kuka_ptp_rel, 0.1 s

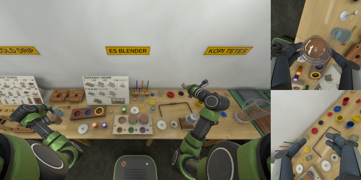R joints 29 3 139 43 -86 109, 526 -365 363, 63 -25 -73, -60 -76 -25, 52, tips 0 -35 145, 12 34 146, -12 34 146. L joints 56 16 97 23 -80 146, 415 634 167, 0 1 -100, 95 32 1, 65, tips 0 42 145, 12 -40 147, -12 -40 146. Torso joints 676. Base. Head 0 52. Camera 109 1 896, 62 0 -78, 0 -100 0

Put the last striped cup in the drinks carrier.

L: PTP_REL {A1 -2.29, A2 -2.06, A3 3.06, A4 0.44, A5 -1.21, A6 -0.25}
L: GRIP(50.5)
